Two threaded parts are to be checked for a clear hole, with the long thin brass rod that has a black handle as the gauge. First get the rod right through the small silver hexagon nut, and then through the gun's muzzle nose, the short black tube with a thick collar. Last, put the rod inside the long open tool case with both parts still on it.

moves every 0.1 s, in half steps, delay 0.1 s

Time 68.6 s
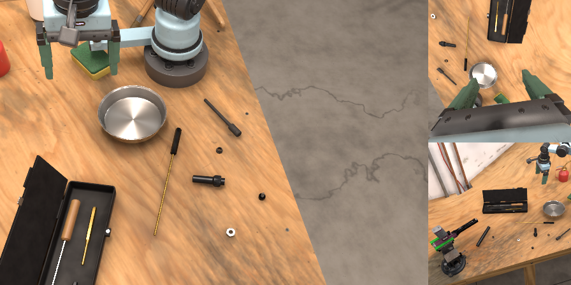C557 R458655381494599489403491476094

hold
R506504501500494500500
R511510502503484500500
R522520504504466499500
R532530507506448501487
R541540510507434503500
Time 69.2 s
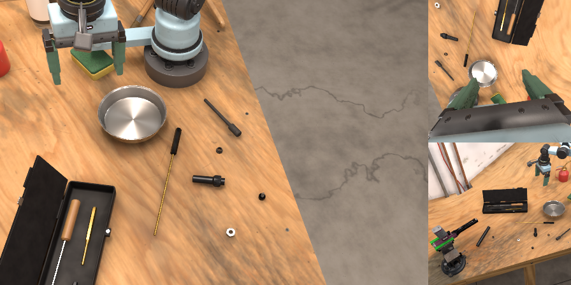C557 R461658382495599491409492460087

R547544511507426503489
R547546511508422504500
R544546510508422504489
R541544510508422504500
R540544508506422505489
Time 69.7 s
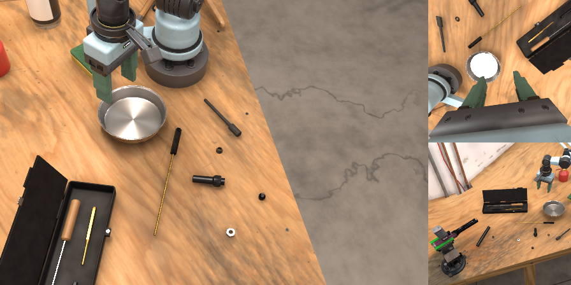C557 R474670385496600495459494409059

R537544508505422507500
R535544507503422508489
R532544507503422508500
R532544504501422509492
R534544503500424507500
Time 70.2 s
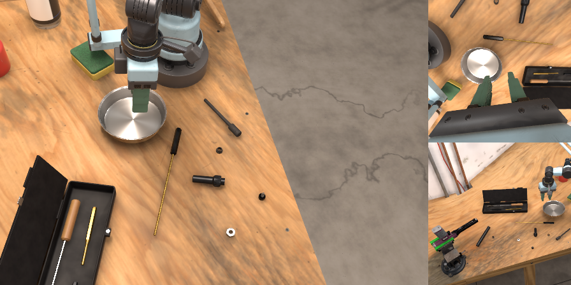C557 R483682386492600494528496404028

R536544502499422508500
R534542500497422507500
R536542499496422508500
R540544498495424506500
R542546497495422506500
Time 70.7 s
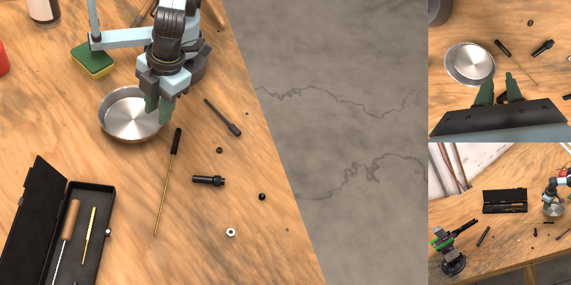C557 R492693387492599486582498443028

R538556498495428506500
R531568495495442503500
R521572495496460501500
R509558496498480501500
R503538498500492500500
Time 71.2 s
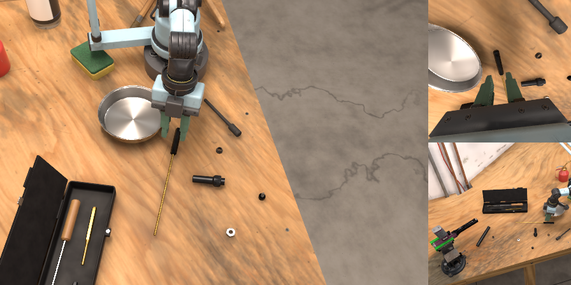C557 R499708386497598479599500484028

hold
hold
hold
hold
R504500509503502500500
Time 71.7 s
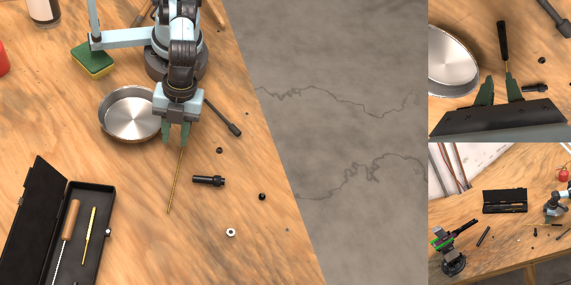C557 R499711385497598479599500486028

R511502519506502498500
R520502535510502498500
R526502543513502498500
R522502538512500499500
R515500528509500499500
